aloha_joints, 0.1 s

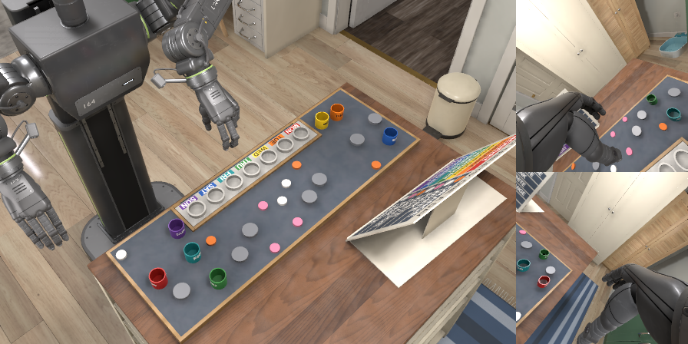R joints -7 120 25 115 101 -61 39, 472 -318 310, 0 0 -100, 100 0 0, 81, tips 13 -10 103, 18 89 104, 3 90 105, -11 90 102, -24 88 86. L joints 137 25 -116 103 95 -66 73, 520 48 307, 0 1 -100, -100 4 0, 57, tips 13 -4 105, 20 -72 105, 5 -74 105, -9 -34 56, -18 -33 50. Torso joints 729. Camera 1142 -370 1106, -48 40 -78, 67 74 -3
[2.393, 0.439, -2.017, 1.792, 1.662, -1.160, 1.265, 0.70, 0.013, -0.004, 0.105, 0.020, -0.072, 0.105, 0.005, -0.074, 0.105, -0.009, -0.034, 0.056, -0.018, -0.033, 0.050, -0.126, 2.092, 0.432, 2.003, 1.764, -1.060, 0.686, 1.00, 0.013, -0.010, 0.103, 0.018, 0.089, 0.104, 0.003, 0.090, 0.105, -0.011, 0.090, 0.102, -0.024, 0.088, 0.086, 0.729]

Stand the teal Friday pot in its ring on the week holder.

[2.281, 0.366, -2.057, 1.810, 1.537, -1.015, 1.308, 0.62, 0.013, -0.009, 0.105, 0.020, -0.070, 0.105, 0.005, -0.071, 0.105, -0.009, -0.034, 0.056, -0.018, -0.033, 0.050, -0.125, 2.091, 0.431, 2.005, 1.763, -1.060, 0.686, 1.00, 0.013, -0.010, 0.103, 0.018, 0.089, 0.104, 0.003, 0.090, 0.105, -0.011, 0.090, 0.102, -0.024, 0.088, 0.086, 0.729]
